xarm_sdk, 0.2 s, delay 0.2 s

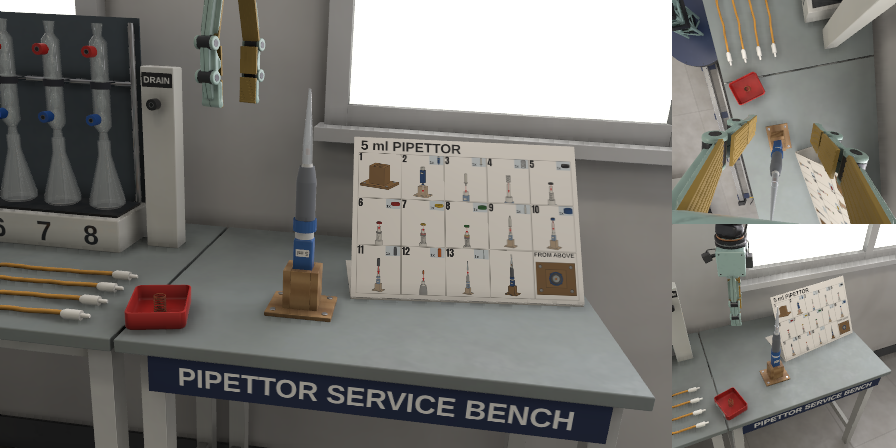R 549 515 349, 0 0 -100, 31 95 0, 90. Base. Camera 834 -448 430, -10 95 -29, 99 12 5
arm.set_servo_cartesian([549.4, 514.5, 348.9, 179.9, 0.0, 161.7])
arm.set_gripper_position(433)
base.move(0.0, 0.0, 0.0)

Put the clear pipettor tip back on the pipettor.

finish()
